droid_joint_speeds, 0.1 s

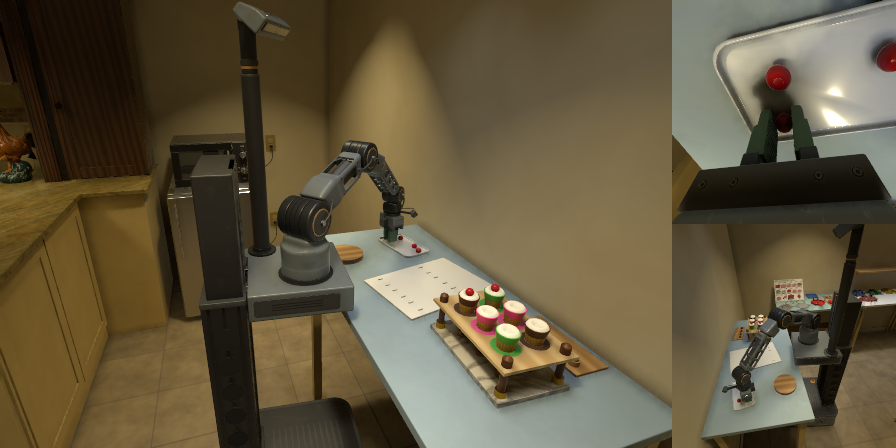R joints -45 61 71 0 49 28, 462 400 884, 0 0 -100, 29 -96 0, 19. Torso joints 580. Base. Camera -61 -987 1522, 19 91 -37, 98 -20 1

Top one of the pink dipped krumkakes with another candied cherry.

[0.01, -0.30, 0.17, 0.00, 0.12, -0.01, 0.82, 0.001, 0.000, 0.000, 0.00]
